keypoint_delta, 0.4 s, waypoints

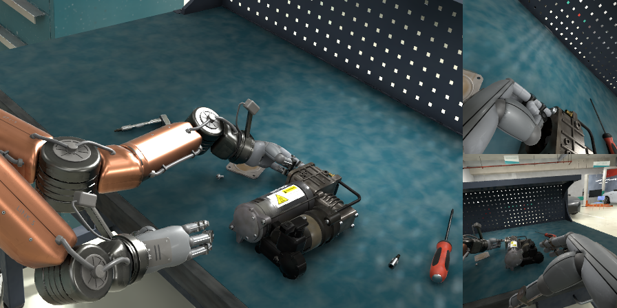R -23 697 865, 2 51 86, 98 -18 8, 81, tips 13 -10 103, 18 89 104, 3 90 105, -11 90 102. L 214 813 1231, 88 18 -43, -31 -47 -83, 0, tips 18 -37 67, 15 -37 103, 5 -37 63, -9 -34 56. Camera 874, 5 54 84, 100 -9 0

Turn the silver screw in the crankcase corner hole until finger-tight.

R500500501 L507492507500502499500501499t500500500i500500501m500500500r500500500
